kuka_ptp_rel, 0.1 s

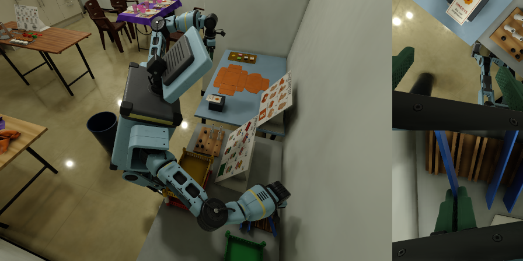R joints 95 56 -81 74 -101 77 -67, 572 -447 120, 8 -2 -100, -99 7 -8, 3. L joints 14 125 25 97 126 -96 20, 412 434 482, 0 0 -100, 0 -100 0, 110. Torso joints 431. Base. Camera 179 -705 1070, 8 65 -75, 99 -13 0

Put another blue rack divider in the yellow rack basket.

R: PTP_REL {A1 0.30, A2 2.04, A3 0.14, A4 3.75, A5 0.31, A6 0.94, A7 -2.01}
R: GRIP(0.0)
